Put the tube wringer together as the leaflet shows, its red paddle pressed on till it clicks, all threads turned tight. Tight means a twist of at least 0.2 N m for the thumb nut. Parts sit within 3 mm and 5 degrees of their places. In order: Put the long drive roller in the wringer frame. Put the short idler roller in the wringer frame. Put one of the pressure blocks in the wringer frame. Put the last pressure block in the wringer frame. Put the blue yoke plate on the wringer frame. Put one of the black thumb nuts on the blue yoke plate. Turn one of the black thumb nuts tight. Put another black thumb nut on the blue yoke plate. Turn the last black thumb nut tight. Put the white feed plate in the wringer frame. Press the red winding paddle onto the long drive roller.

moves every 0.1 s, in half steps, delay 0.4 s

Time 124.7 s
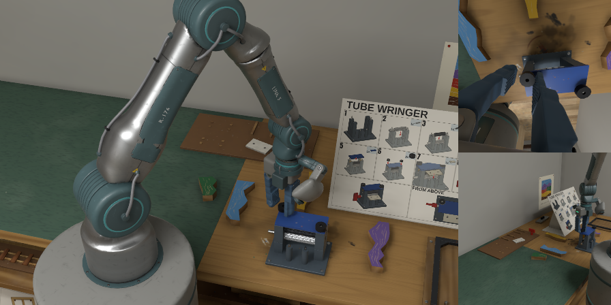C538 R528780550500600500581500441033e487632526

R490498513500380500500
R489498511500380500500
R487496508501380498500
R484496507503380500500
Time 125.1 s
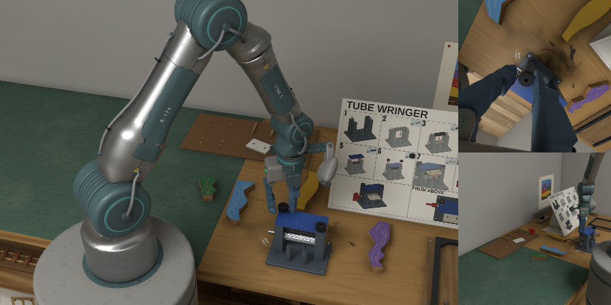C538 R530780553500600500597500523033e488633528

R482498504500382500500
R481498500500382500500
R484498498500382500500
R484496495500384500500
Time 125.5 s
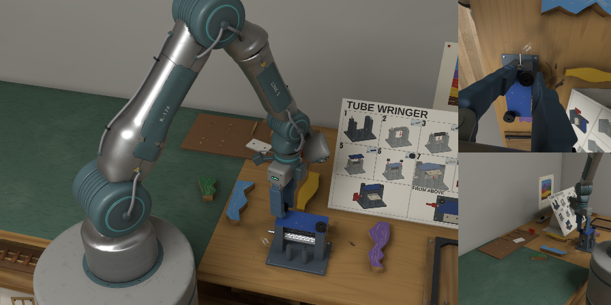C538 R528780555501600500544500590033e487633529

R486498491500386500500
R486498488499386502500
R491498486499386501500
R493498488500386500500
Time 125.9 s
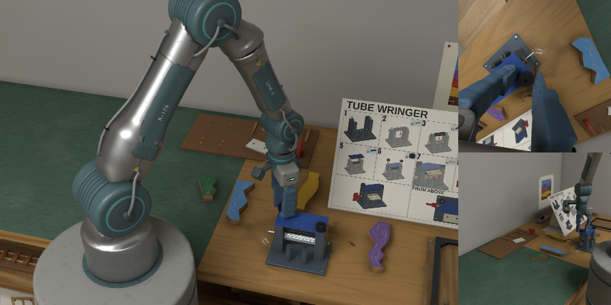C538 R524780555501600500461500592033e485632530

R494498487500386500500
R497498484500388500500
R500498484500388500500
R503498486500388500500
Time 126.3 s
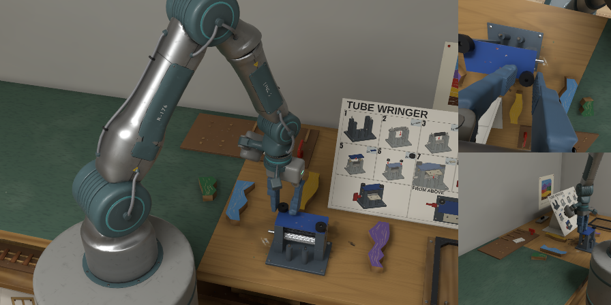C538 R523780553501600500405500533033e484631529

R507496488498388499500
R510496490498388499500
R510498493500388500500
R508498495500396500500
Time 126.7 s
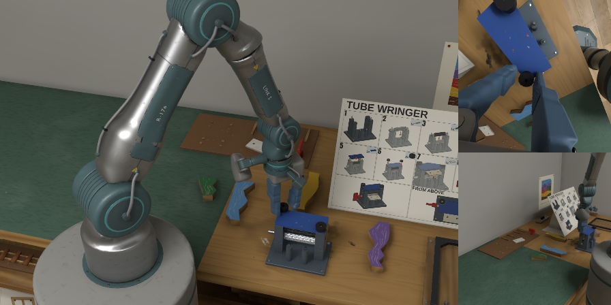C538 R523780550501600501412501453033e485630527

R506498498498432501500
R500498500498474498481
R498498502500496498500
hold
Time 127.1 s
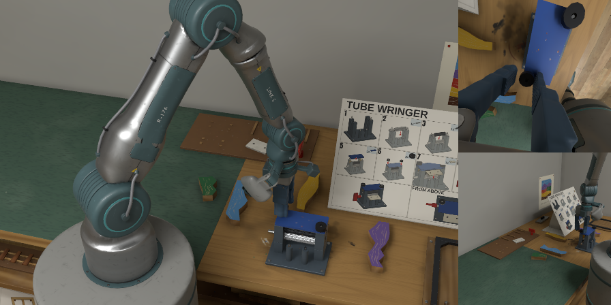C538 R525780549500600501473501404033e486631526

hold
R496496498500508500500
R492496498500546500500
R488496501502588500500
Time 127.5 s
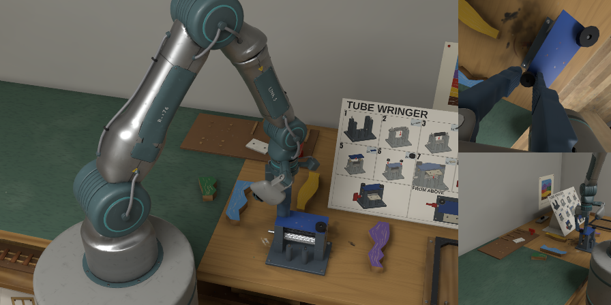C538 R526780549500600500494500400024e486631526

R487496505502610500500
R488496507502614499500
R488496508502614499500
R490496510501612499500
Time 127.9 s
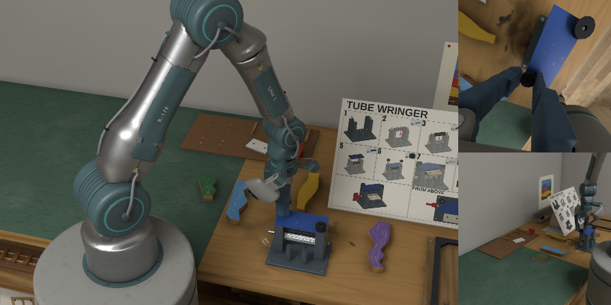C538 R525780549500600500473500404024e486631526

R493496510503612499500
R496496511503612499500
R498496512502614498500
R500496512502614498500
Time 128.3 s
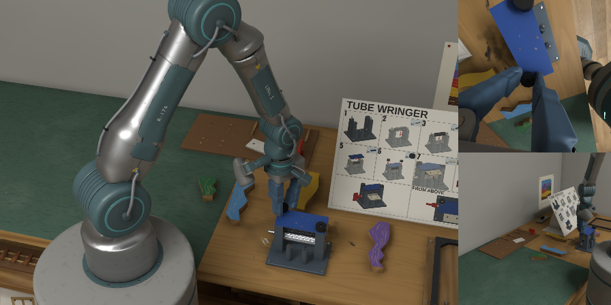C538 R523780551500600500411500455024e485631527

R502496510501614498500
R504496509502614499500
R506496508500616500500
R509496505500616497500
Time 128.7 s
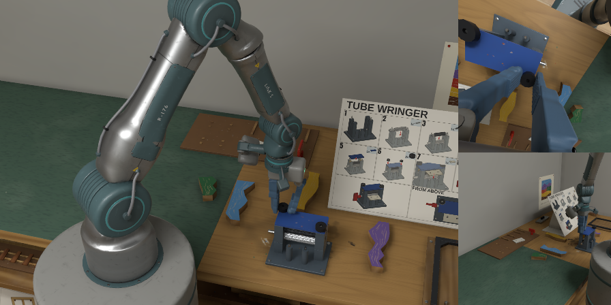C538 R523780553500600500406500535024e485631528

R510496503501616498500
R510496501501618498500
R510496497498618498500
R509496495500618498500
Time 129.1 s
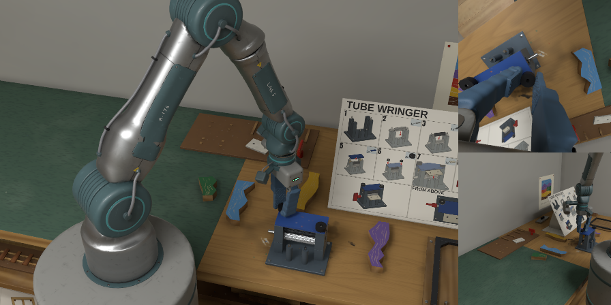C538 R525780555499600500463499593024e486632529

R508496493499620498500
R506496491500620500500
R503496489500618500500
R501496487498618499500
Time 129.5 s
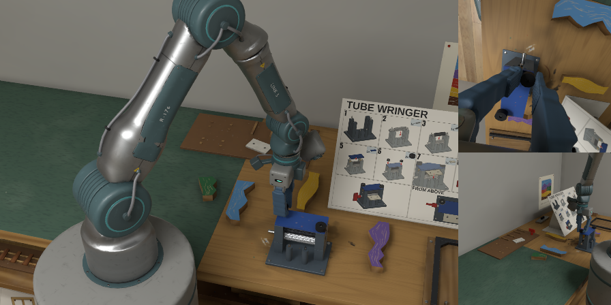C538 R527780555500600501546499589024e487633529

R498496487498620499500
R495496487500620500500
R493496489500618500500
R492496490499610503500
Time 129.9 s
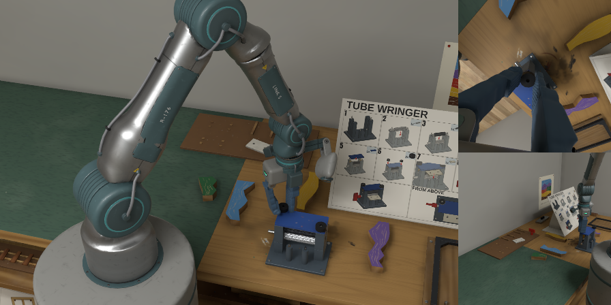C538 R529780553500600501598499522024e488633528

R493496492499570503500
R496496496500526500500
R499496499500504500500
hold
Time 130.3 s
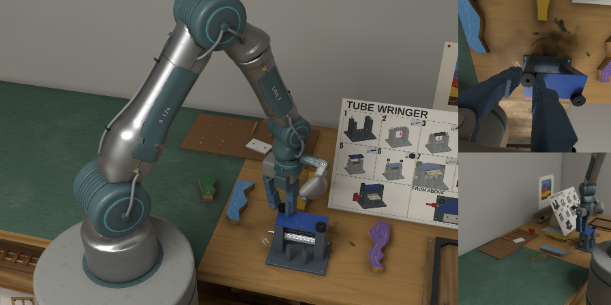C538 R528780550501600501580500440024e487632527

hold
R499496499500500500510
R499496499500500500509
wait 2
R497498500500492500500
